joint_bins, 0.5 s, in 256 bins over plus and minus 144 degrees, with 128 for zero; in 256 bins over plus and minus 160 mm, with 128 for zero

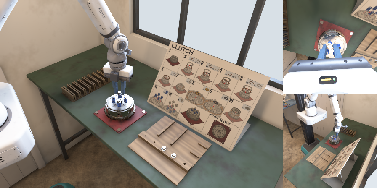R joints -1 39 115 0 26 145, 535 5 110, -1 0 -100, 59 -81 0, 22. Torso joints 590. Camera 188 -643 672, 45 64 -62, 82 -57 1

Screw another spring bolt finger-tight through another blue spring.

132 127 128 129 129 107 51 128
